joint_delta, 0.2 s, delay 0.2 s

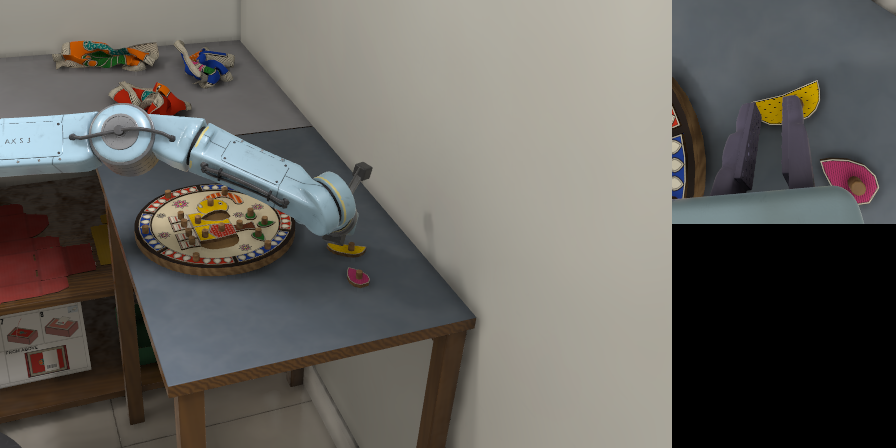R joints 12 80 -43 36 68 91 54, 816 -170 62, 49 56 -66, 75 -66 0, 18. Torso joints 495. Base. Camera 292 -1278 831, 35 77 -53, 92 -38 6

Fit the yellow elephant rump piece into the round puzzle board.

R499517500484538433563500 B500500500
